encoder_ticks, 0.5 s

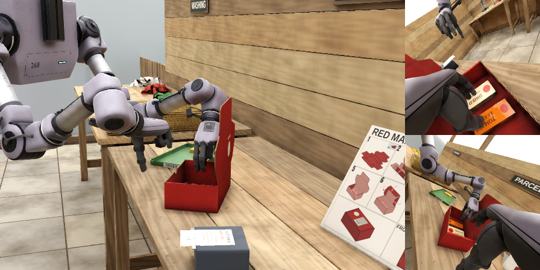R joints 34 13 91 73 -102 -56, 562 -163 194, 5 38 -92, 12 92 38, 90, tips 15 -5 124, 25 99 126, 5 99 126, -11 40 66, -27 38 60. L joints 33 -8 82 31 -101 -64, 574 104 95, 1 -3 -100, -23 97 -3, 44, tips 16 -16 124, 23 -75 125, 5 -75 126, -12 -43 56, -28 -40 52. Torso joints 444. Base. Camera 1167 -1185 523, -41 88 -23, 91 42 1
2439,2191,3082,2882,890,1413,90,15,-5,124,25,99,126,5,99,126,-11,40,66,-27,38,60,2428,1958,2976,2399,901,1325,44,16,-16,124,23,-75,125,5,-75,126,-12,-43,56,-28,-40,52,444,0,0,2048

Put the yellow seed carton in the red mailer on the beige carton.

2438,2190,3083,2881,890,1413,89,15,-5,125,25,99,126,5,100,125,-11,40,66,-27,38,59,2426,1937,3063,2405,828,1371,82,15,4,124,25,-96,125,5,-95,126,-12,-41,65,-27,-38,59,444,0,0,2048
